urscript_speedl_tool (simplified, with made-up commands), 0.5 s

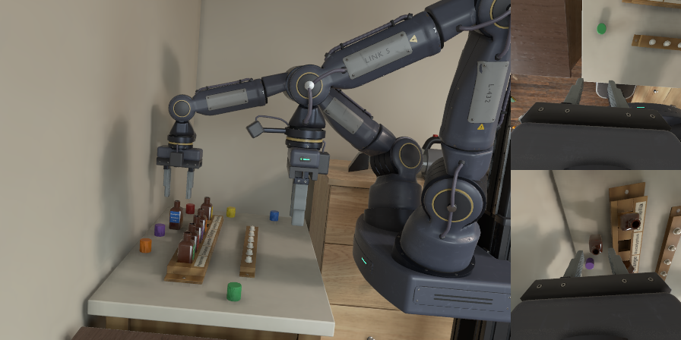R -180 286 1200, 0 100 0, 100 0 -8, 46. L 91 210 796, 0 100 0, 3 0 100, 46. Base. Camera 383, 1 17 99, 100 -8 0

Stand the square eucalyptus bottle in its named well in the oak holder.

right: speedl(in_tool([-0.002, -0.001, 0.093, 0.00, 0.02, 0.02]), a=5)
right: rq_move(148)
left: speedl(in_tool([0.000, 0.000, 0.000, 0.00, 0.00, 0.00]), a=5)
left: rq_move(148)
set_base([0.000, 0.000, 0.000])
